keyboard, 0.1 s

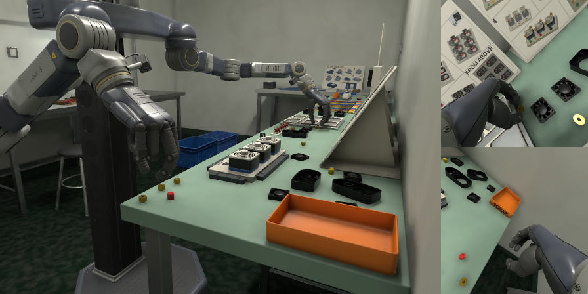R -110 167 485, 0 100 0, 88 0 -47, 23, tips 15 28 124, 24 66 126, 6 66 125, -10 40 66, -22 39 59. L 420 232 1303, 0 100 0, -78 0 62, 24, tips 15 -28 125, 24 -66 126, 6 -66 126, -10 -40 66, -21 -39 59. Base. Camera 267, 0 26 97, 100 0 0

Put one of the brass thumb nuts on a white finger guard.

L> f5 s1
